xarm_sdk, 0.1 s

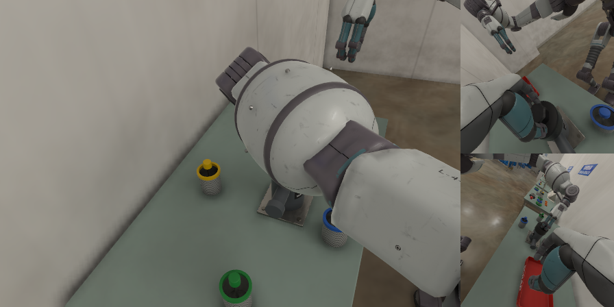R 517 -227 1044, 0 1 -100, 34 94 1, 40, tips 21 28 153, 30 88 155, 6 88 154. L 645 106 957, -1 2 -100, 37 93 1, 45, tips 22 -24 153, 31 -90 154, 5 -88 154. Camera 593 670 1448, 25 -71 -66, -96 -25 -9
right.set_servo_cartesian([517.4, -227.3, 1044.3, 179.5, 0.0, 159.9])
right.set_gripper_position(285)
right.move_thumb(21.5, 27.7, 153.3)
right.move_index(29.7, 88.0, 154.5)
right.move_middle(5.9, 88.0, 154.5)
left.set_servo_cartesian([645.0, 105.7, 957.1, 179.2, -1.0, 158.6])
left.set_gripper_position(319)
left.move_thumb(22.3, -23.9, 153.3)
left.move_index(30.6, -90.3, 154.4)
left.move_middle(4.8, -87.6, 153.9)

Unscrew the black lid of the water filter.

right.set_servo_cartesian([517.1, -227.8, 1044.1, 179.6, 0.1, 159.9])
right.move_thumb(21.4, 28.0, 153.3)
right.move_index(29.7, 87.9, 155.0)
right.move_middle(5.9, 87.9, 154.5)
left.set_servo_cartesian([643.0, 104.6, 955.9, 179.9, -0.3, 182.8])
left.set_gripper_position(214)
left.move_thumb(26.0, -52.0, 146.6)
left.move_index(29.7, -72.4, 150.5)
left.move_middle(5.8, -81.6, 152.1)
